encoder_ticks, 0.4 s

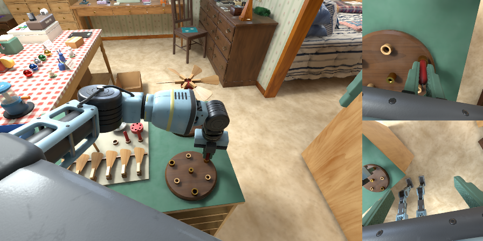R joints 126 41 -91 89 -73 103 -129, 490 -235 407, 0 0 -100, 0 -100 0, 110. L joints 88 19 -95 81 77 -78 81, 491 70 64, -1 -1 -100, 28 -96 0, 13. Torso joints 490. Base. Camera 124 30 616, 65 26 -71, 38 -93 0
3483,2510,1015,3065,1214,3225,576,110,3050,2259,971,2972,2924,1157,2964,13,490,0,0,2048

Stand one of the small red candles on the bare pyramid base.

3483,2509,1015,3063,1214,3225,575,110,3045,2257,970,2966,2919,1162,2962,0,490,0,0,2048
